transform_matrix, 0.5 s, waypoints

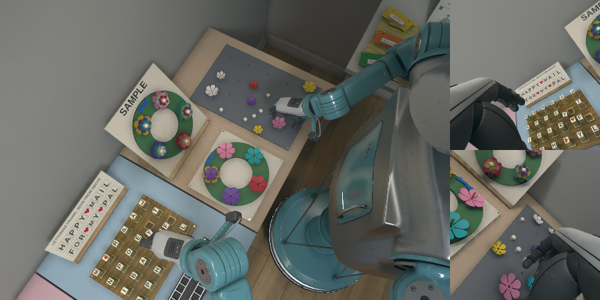R 305 -212 64, 0 1 -100, 95 -30 0, 35, tips 15 12 124, 15 81 125, 6 43 74. L 473 250 303, 0 0 -100, -100 0 0, 96, tips 15 12 123, 21 -106 124, 4 -106 125. Base. Camera 344 286 1092, 11 -33 -94, -97 -25 -2
right matrix: 0.301 0.953 0.004 0.305 0.953 -0.301 0.007 -0.212 0.008 0.002 -1.000 0.064; gripper: 0.035; thumb: 0.015 0.012 0.124; index: 0.015 0.081 0.125; middle: 0.006 0.043 0.074
left matrix: 0.001 -1.000 -0.001 0.473 -1.000 -0.001 -0.001 0.250 0.001 0.001 -1.000 0.303; gripper: 0.096; thumb: 0.015 0.012 0.123; index: 0.021 -0.106 0.124; middle: 0.004 -0.106 0.125
base: 0.000 0.000 0.000

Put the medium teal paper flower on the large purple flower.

right matrix: 0.460 0.888 0.000 0.253 0.888 -0.460 0.006 -0.275 0.005 -0.003 -1.000 0.038; index: 0.015 0.080 0.125; middle: 0.006 0.043 0.073
left matrix: 0.001 -1.000 -0.001 0.473 -1.000 -0.001 0.001 0.250 -0.001 0.001 -1.000 0.303
